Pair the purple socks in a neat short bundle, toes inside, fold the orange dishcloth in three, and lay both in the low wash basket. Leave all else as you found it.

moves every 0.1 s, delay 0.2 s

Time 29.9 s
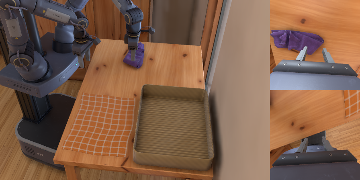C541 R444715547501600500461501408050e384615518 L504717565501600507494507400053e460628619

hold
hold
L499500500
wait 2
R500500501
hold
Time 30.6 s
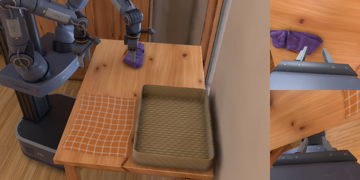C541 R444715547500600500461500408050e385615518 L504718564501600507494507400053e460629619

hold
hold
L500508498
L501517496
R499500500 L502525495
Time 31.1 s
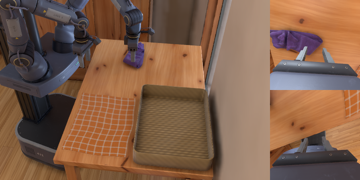C541 R444715548500600500461500408050e385615518 L504718564501600507494507400053e461629618

L502527495
L501522497
L500513500500500500493
L499505502
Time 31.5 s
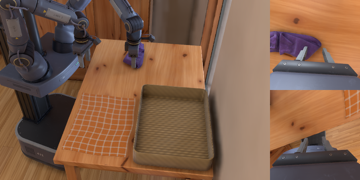C541 R444716547500600500461500408050e385615518 L505728562501600507494507400053e464633614

L500504503500500500483
L500503504
L500503506499500500474
L500503508
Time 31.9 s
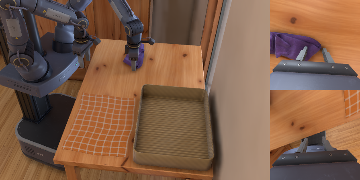C541 R444716547500600500461500408050e385615518 L505730562501600507494507400053e464633614

L500503507499500500472
L500504505
L499504505500500501490
L499504507
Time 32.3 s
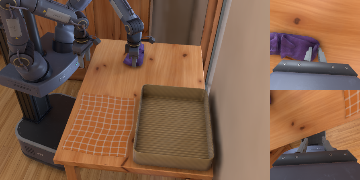C541 R444716548500600500461500408050e385615518 L505729565501600507494507400019e464632616

L499504507499500500495
L499504508499500500495
L499504508
L499503507
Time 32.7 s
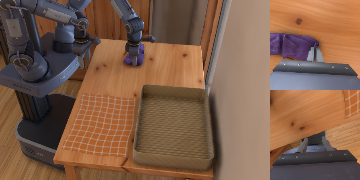C541 R444716547500600500461500408050e385615518 L505729567501600506494506400007e464632618

L499503507
hold
hold
hold
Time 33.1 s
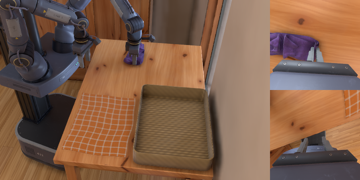C541 R444716547500600500461500408050e385615518 L505729568501600506494506400006e464631619

hold
L499498505
L500492508499500500500
L500483513496500500500
L501474519493500501500
L501471526490500501500
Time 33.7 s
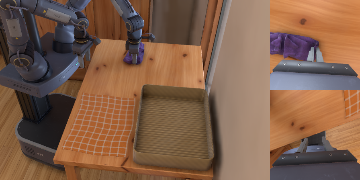C541 R444716547500600500461500408050e385615518 L506727570501600505494505400006e462629623

L502473532488500501500
L502480536487501501500
L503487540486500501500
L503494541485500501500
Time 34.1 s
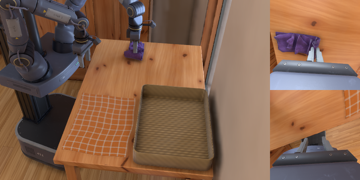C541 R444716548500600500461500408050e385615518 L506716582500599490494490401006e455624640

L502501540485500501500
L502508537486500501500
L502514535487500501500
L502517529490500501500
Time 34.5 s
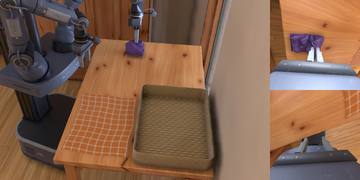C541 R444716548500600500461500408050e385615518 L508715599498595468494468405006e449622654

L502517524492500501500
L501513516494501500500
L500509509496501500514
L499504504499500500500
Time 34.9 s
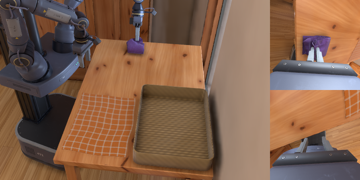C541 R444716548500600500461500408050e385615518 L509722611497589455495455411006e450625660

L499500503500500500529
L499497503
L499497503
L499496504
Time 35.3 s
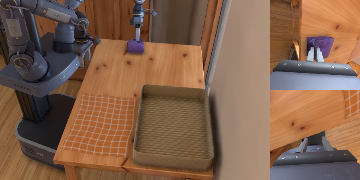C541 R444716548500600500461500408050e385615518 L509723613497588453494453412022e450626661

L499495506
hold
L499498501
hold
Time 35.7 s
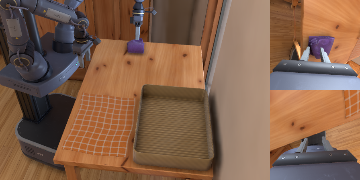C541 R444716548500600500461500408050e385615518 L509722615497588453494453412035e449625661

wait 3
L500494502
L500489504502500500503
L499480504505500499500
L498473500509500499506
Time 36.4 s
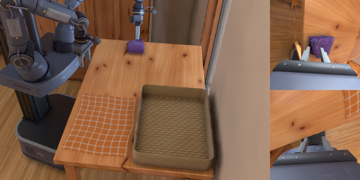C541 R444716548500600500461500408050e385615518 L509720616497588453494453412035e448624661

L495472488511501498500
L491477473511503498500
L487485460509504498500
L486491451507505498500
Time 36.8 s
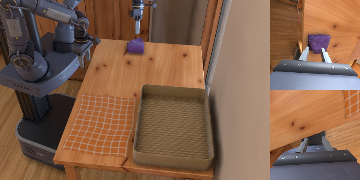C541 R444716548500600500461500408050e385615518 L508710613498594465492465407041e443621658

L485495448506505498500
L484498446505506498504
L484502446505506498500
L484505446506505498505e521506472
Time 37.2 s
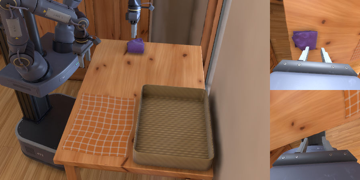C541 R444716548500600500461500408050e385615518 L503707593499597475484476404041e447620650

L484506446506505499500
L485507448505506499500
L485507448505506499500
L484507447505506498500
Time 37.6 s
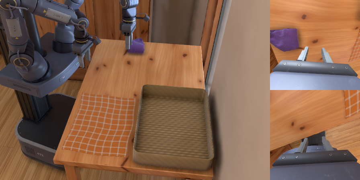C541 R444716548500600500461500408050e385615518 L496709570499599484476484404046e455623636

L484507447506505498500
L485508448506505499503
L486507450505505499500
L487506454504505499500
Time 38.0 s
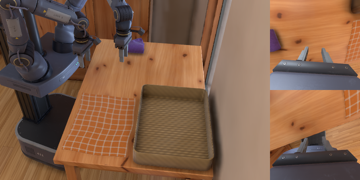C541 R444716548500600500461500408050e385615518 L490713547500600493468493405046e460629616

L489505464503504500500
L493503478502503500500
L496501490
hold
